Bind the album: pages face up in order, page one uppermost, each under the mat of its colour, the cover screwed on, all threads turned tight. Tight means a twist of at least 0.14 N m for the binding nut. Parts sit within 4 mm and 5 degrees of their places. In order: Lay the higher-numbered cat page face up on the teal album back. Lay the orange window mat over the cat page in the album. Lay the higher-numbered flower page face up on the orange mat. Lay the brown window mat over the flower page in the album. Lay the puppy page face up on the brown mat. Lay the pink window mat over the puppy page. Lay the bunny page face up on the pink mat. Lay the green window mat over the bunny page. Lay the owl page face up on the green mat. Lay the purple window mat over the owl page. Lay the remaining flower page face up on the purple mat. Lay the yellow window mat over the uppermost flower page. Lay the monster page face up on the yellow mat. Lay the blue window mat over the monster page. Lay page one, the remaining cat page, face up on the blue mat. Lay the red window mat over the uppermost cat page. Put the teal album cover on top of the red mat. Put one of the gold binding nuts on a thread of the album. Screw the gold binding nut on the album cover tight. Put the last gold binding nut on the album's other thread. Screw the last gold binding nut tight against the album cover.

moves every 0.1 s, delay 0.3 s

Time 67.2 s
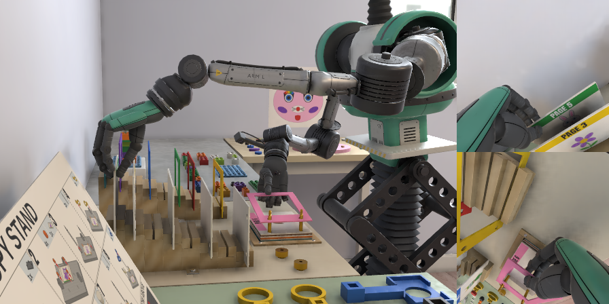C510 R524584564498509400483598510000t516541624i522554625m504553625r488550621l473551609e575568680 L453553480483598496597518517001t515463625i521447626m503447626r488447622l472447609e569512489

Lr500503499
Lt501486495i499506498m500505498r500503498
R501500499501500500500t499514494m501497499r500499500 L500499500t501485495i499507498m500506498r501504498
R501500498505500500500t499515494e493501496 L500494500501502498500t501484494m500506497
R501500498509500500500t500512496i499493498 L500487499502505495500
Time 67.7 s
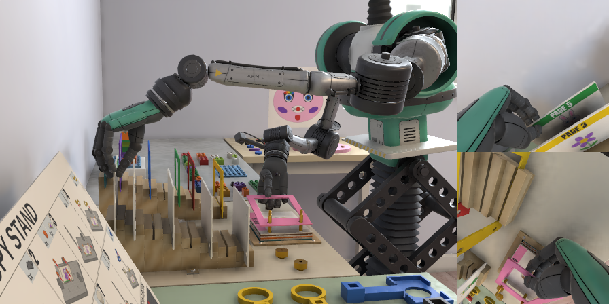C510 R524585564498512401482598512000t516541624i522554625m504553625r488550621l473551609e575568679 L453553480483598496597518517000t515461624i521447624m504447626r487447622l472450609e569512489

R500501500512500498500t500504499i500497499m500499499r500499499 L499475499503508492500
R499503502513500495500t500499500i500500499m499500500r500500499l500501500 L498464500504510491500
R498505503514500492500t500499500i500501500m499501500r500501500l500502500 L499454501503508494500
R498506504515500492500t500498500i500502500m500502500r500502500l500503500 L501447501i499508496m501504498r499500500e489473506
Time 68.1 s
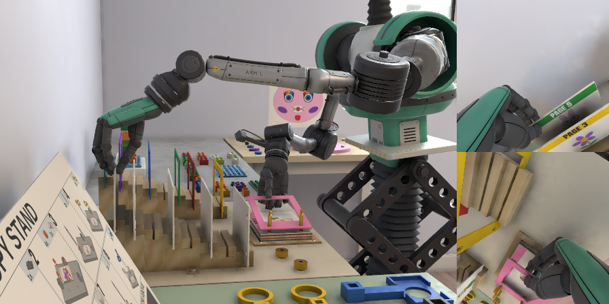C510 R524585564498521402482596521000t516541624i521555626m505553625r487551622l473551609e571568676 L453550480488599498598512512000t515461624i521447625m504448625r488449621l472450609e565510491

R498505506510500495500t500498500i500503500m500503500r500503500l500503500 L502443501
R498504508t500496500i500504500m500504500r500504500l500504500 L504445502499499499500
R498504511t500497500i500502500 L512455511500500496500
R498503513t500499500 L521468520501500492500
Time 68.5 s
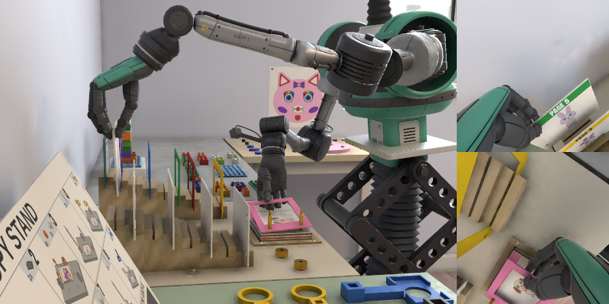C510 R524588565501540408492591540003t516538625i522557626m504555625r487552621l473553609e565568670 L453530480495600503600505504000t515460624i520447625m504449625r488450621l472450609e559499495

R496493514497499504500t500497500i500502500m500503500r500506500l500507500 L530491527502500489500
R494480512494498508500m500503500r500506500 L535511531502500487500
R492475508492497511500m500503500l500506500 L537521532503500486500
R491474503491497514500i499501500e500495517 L537523533503500486500e516507488
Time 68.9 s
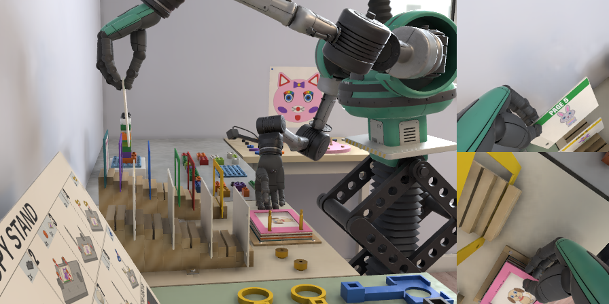C510 R523589570501541409493591541008t516535625i522559626m504558625r487556622l473557609e567567675 L459513486502600504600497504000t516460624i520446625m505448625r487450621l472450609e560494494

R491475499490497515500 L536524534503500486500
R492475498489496515500 L536524534503500486500
R491476498489496515500 L536524534504500486500
R491475498489497515500 L537524533504500486500
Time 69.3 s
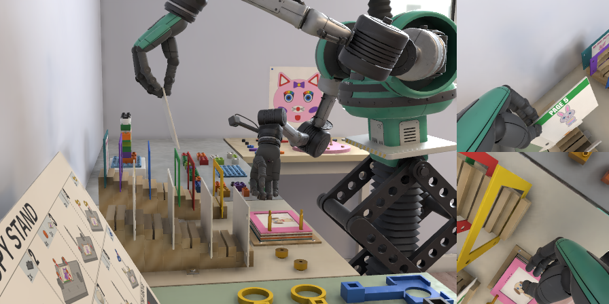C510 R519578573498530405474592529014t516533625i521561626m504561625r487562622l473564609e567565682 L475521500521597507598478504000t516460624i520446625m505448625r487450621l472450609e567498488

R491475497489497515500 L537524533503500486500
R491476497489497515500t499499500 L536524533503500486500
R491477498489497515500 L534523531503500486500
R491476498490497515500 L530521527502500488500e504504498
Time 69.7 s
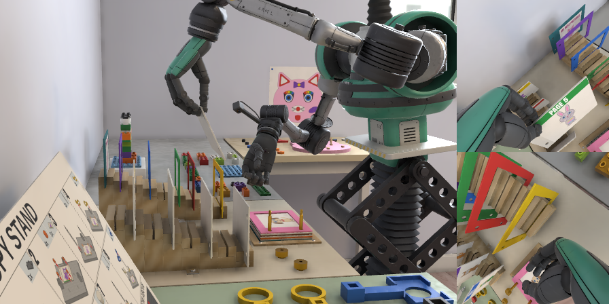C510 R515567572499514401453587513014t516533625i521562626m504561625r487562622l473564609e569564686 L491530515540591511592460503000t516460624i520446625m505448625r487450621l472450609e572502486

R491477497490497514500 L523516521502500491500
R491478497491497513500e493495506 L516510515502500494500
R493483498493498510500e493495506 L508505508
R495488499495498507500e496496504
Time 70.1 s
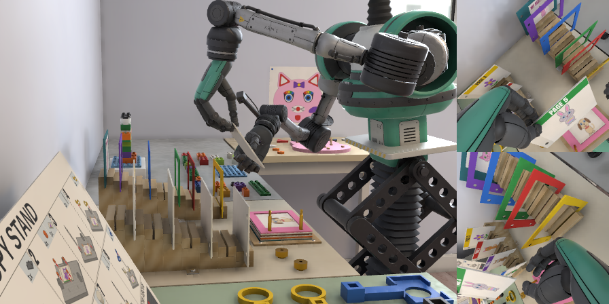C510 R511556570503499400434575498015t515532625i521562626m504561625r487562622l473564609e568563689 L506539527555582513583444501000t516460624i520446625m505448625r487450621l472450609e573504485

R497494500497499504500e498499502 L501501500500500499500
R499497500e500500501
L500500500
Lm500503499r501501500
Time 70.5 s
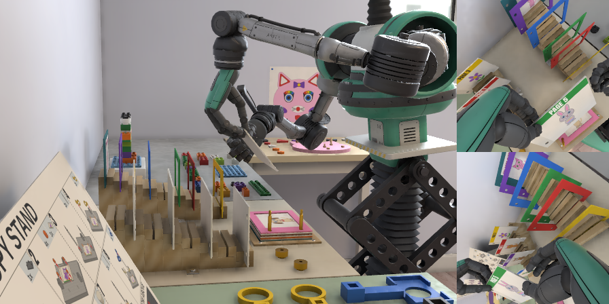C510 R509549570507490401424564489015t515532625i521562626m504561625r487562622l473564609e566561691 L509540530558580515581441500000t516460624i520446625m505448625r487450621l472450609e574504485

hold
hold
R499501494498499500500
R498501488497497500500
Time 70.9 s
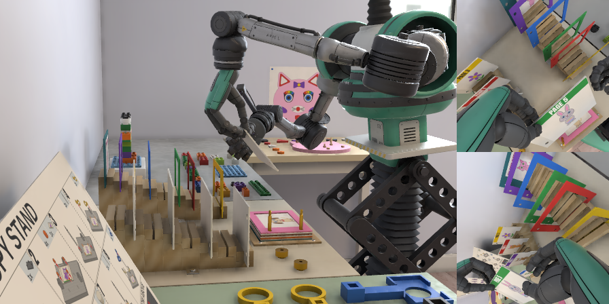C510 R509549570507490401424564488015t515532625i521562626m504561625r487562622l473564609e566561690 L509541530559580515580441501000t516460624i520446625m504448625r488450621l472450609e574504485

R499500484
R501499484t500504500i500497500m500498501r500497500l500497500
R502499487500499500500t500506500i500495500m500496501r500495500l500494500
R502499490t500506500i500494500m500495500r500495500
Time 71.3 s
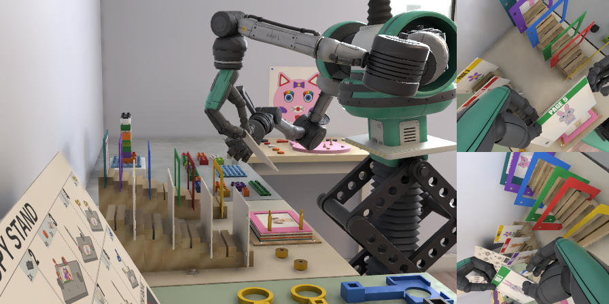C510 R508549566509487401424564485015t515532625i521562626m504561625r487562622l473564609e564562687 L509541530559580515580441501000t516460624i520446625m504448625r488450621l472450609e574504485

R501499495t500506500i500494500m500494500r500495500l500494500
Rt500505500i500494500m500494500r500495500l500494500
Rt500505500i500495500m500494500r500495500
Rt501507497i500496498m500499498r500494500l500495500 Lt500488495i500506498m500503499
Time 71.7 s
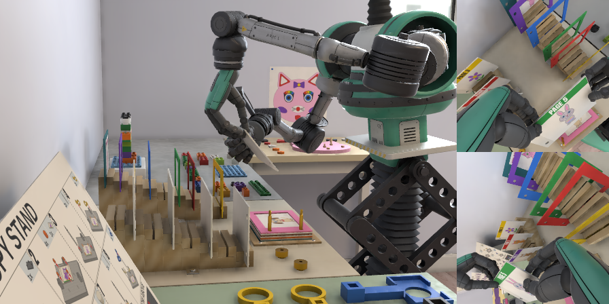C510 R509549561510487401425564484004t515537625i521556626m504557626r487557622l473558610e563564683 L509541530559580515580441501000t516460624i520446625m504448625r488450621l472450609e574504485

Rt502514494i500494497m501499498 Lt500496499i500502500m500501500
Rt502520491i499492495m501498497r501497499 L499498500t500501500i500499500m500499500r500499500l500499500
Rt501518493i499490496r501497499 L497496500t500502500r500498500l500498500
Ri499489496m500497499 L495493499t500502500i500499500m500498500r500497500l500497500
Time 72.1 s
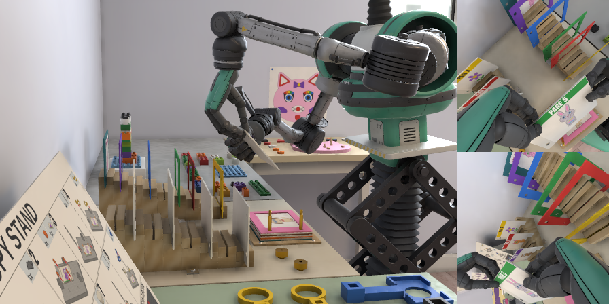C510 R509549561510487401425564484000t515539625i521554626m504553625r487551622l472552610e563564683 L509541530559580515580441500000t516460624i520445625m504448625r488450621l472450609e574504485

R501502501501501498500 L491489499500500501500t500502500i500498500m500497500r500497500l500497500
R503504501502501496500i499488495r501496498 L486486502499499503500t500505500i500494500m500492500r500493500l500494500
R507507502504501491500 L482492511498498509500t499505500r500491500l500492500
R511511502505501486500 L479502520496498514500i501497500m500495500l499492500
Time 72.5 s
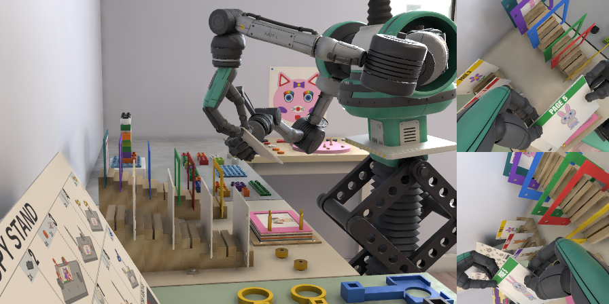C510 R509549561510487401425564484000t516541624i521555626m504553625r487550622l472551610e564564683 L507539530559580515580441501003t516463624i520444625m504446625r488448621l472448609e572504486

R513513502506501484500m500498499r500498499e504502498 L480509525495498516500r500496501l500493500
R513512502506502484500e502502498 L481511526495497517500
R512513502506502484500e502502496 L482512526495497518500
R512513502507501484500 L482513526495497517500
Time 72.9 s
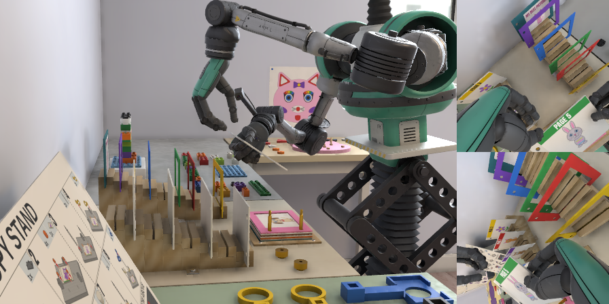C510 R512553562507492401436576490000t516541624i520555626m504553625r488549622l472551610e566565682 L498537535546588512588453505014t515468624i521438625m504439625r488439621l472439609e568504488

R512512503507501484500 L482513526496497517500
R512513503506501484500 L482514526496497517500
R512514502506501484500 L482513526495497517500
R512515502507501485500 L482513526495497517500
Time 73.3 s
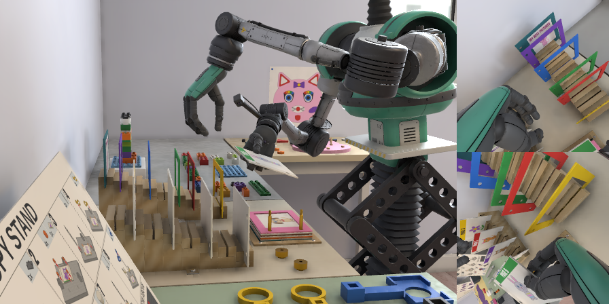C510 R517559563503500400456590499000t516541624i520555626m504553625r487549622l472551610e567566680 L489543546522597507597477511014t515468624i521439625m504439625r488438622l472436609e565507491

R510518502506501486500 L482513525496498517500
R508520501505501488500 L482513522496498515500e487508513
R505519501503501493500 L483514516497498511500
R502515500501500497500 L485513509498499507500
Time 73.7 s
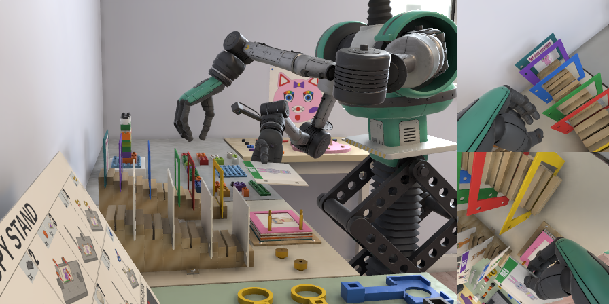C510 R522566564502509400477597508000t516541624i520555626m504553625r487549622l472551610e568567677 L480549557497600500599503516014t515468624i521439625m504439625r488438622l472436609e559511496

R501508500 L492508503499500504500
L497502501
hold
Rt500517494m500499500
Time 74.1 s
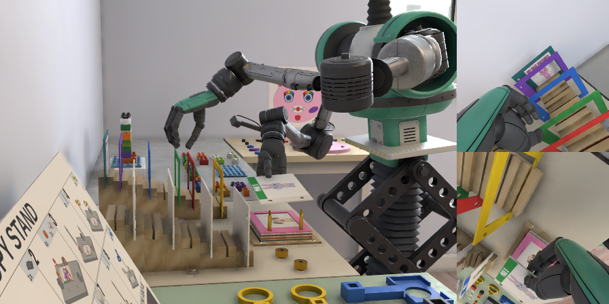C510 R524574564502512401487598512000t516541624i520555626m504553625r487549622l472551610e569568677 L473555563483598496597517517014t515468624i521439625m504439625r488438622l472436609e555514500

R500501500500500501500 L500500499
R501504500499500504500 L500504499
R502508500499500507500 L499509499501499499500
R501509500499501505500 L499512499
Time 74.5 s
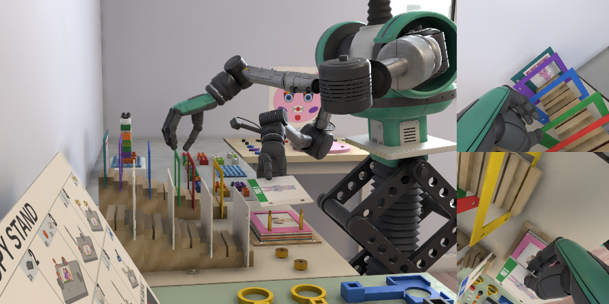C510 R524574564502512401487598512000t515541624i520555626m504553625r487550622l472551610e569568677 L473555563482598496597518517014t515468624i521439625m504439625r488438622l472436609e556514500

R500509500 L500512500t500497500i500503500m500503500r500503500l500502500
R500510500 L500511500t500495500i500505500m500505500r500506500l500504500
R500512500 L499509500i500505500m500505500
R500513500 L499506500t500496500i500505500m500505500r500506500l501504500
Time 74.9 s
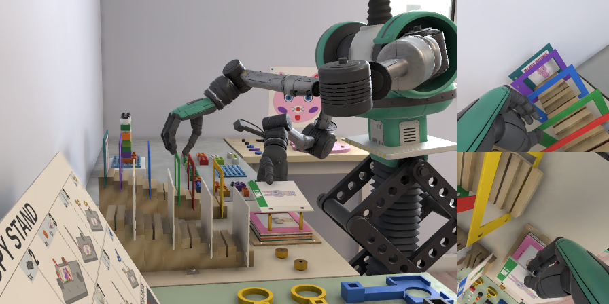C510 R525577564501511401480597511000t515541624i520555626m504553625r487550622l472551610e572568679 L472559563483599497597517518014t515468624i521439625m504439625r488438622l472436609e556516500

R501512500501500500500e499499502 Lt500496500i500505500m500505500r500506500l501504500
R501507499504500501500 Lt500496500i500505500m500505500l500504500
R500502499506500501500 Lt500498499i500502499m500501499r500502499l500506500
R499499499504500501500 Lt501491497i500504498m500501499r500503499l500506500
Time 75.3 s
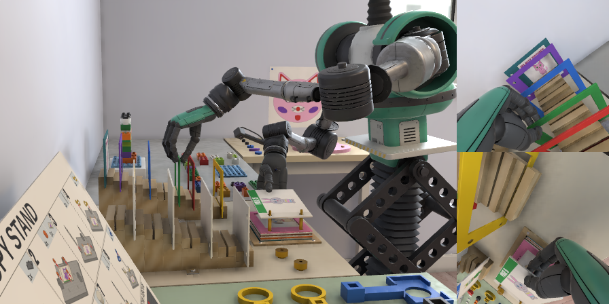C510 R525583564501511401480597511000t515541624i520555626m504553625r487550622l472551610e573568679 L472562563483599497597517518003t515463624i521445626m504445626r488445622l472441609e556517500

R500499500 Lt502484494i499506497m500502498
L500500500t502483493i499507497m500504498r500503499
Lt502483494i499508497m500505498r501504498l500502500
Lt502484494r501505498
